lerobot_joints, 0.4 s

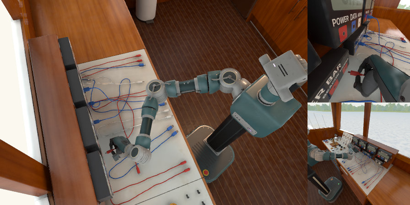R joints 66 39 -71 83 -153 109 -28, 643 -311 874, 47 -17 -86, -33 -94 0, 2, tips 18 33 107, 18 57 108, 6 45 63, -11 43 55, -22 42 51. Torso joints 646. Base. Camera 745 -9 1985, -35 -30 -89, -76 64 8
{"j1.pos": 65.9, "j2.pos": 39.1, "j3.pos": -70.9, "j4.pos": 82.6, "j5.pos": -152.6, "j6.pos": 109.2, "j7.pos": -27.9, "grip.pos": 3, "thumb_x.pos": 17.6, "thumb_y.pos": 33.4, "thumb_z.pos": 106.7, "index_x.pos": 18.5, "index_y.pos": 56.8, "index_z.pos": 107.8, "middle_x.pos": 6.0, "middle_y.pos": 44.8, "middle_z.pos": 62.8, "ring_x.pos": -10.5, "ring_y.pos": 43.4, "ring_z.pos": 55.5, "little_x.pos": -22.0, "little_y.pos": 41.5, "little_z.pos": 50.7, "t1.pos": 645.7, "forward.pos": 0.0, "left.pos": 0.0, "turn_left.pos": 0.0}

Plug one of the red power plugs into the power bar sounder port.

{"j1.pos": 66.5, "j2.pos": 38.6, "j3.pos": -71.7, "j4.pos": 81.6, "j5.pos": -152.1, "j6.pos": 109.5, "j7.pos": -26.1, "grip.pos": 0, "thumb_x.pos": 17.7, "thumb_y.pos": 38.4, "thumb_z.pos": 103.8, "index_x.pos": 19.5, "index_y.pos": 51.3, "index_z.pos": 104.9, "middle_x.pos": 6.0, "middle_y.pos": 44.9, "middle_z.pos": 62.7, "ring_x.pos": -10.8, "ring_y.pos": 43.7, "ring_z.pos": 55.2, "little_x.pos": -21.4, "little_y.pos": 41.1, "little_z.pos": 51.4, "t1.pos": 645.9, "forward.pos": 0.0, "left.pos": 0.0, "turn_left.pos": 0.0}
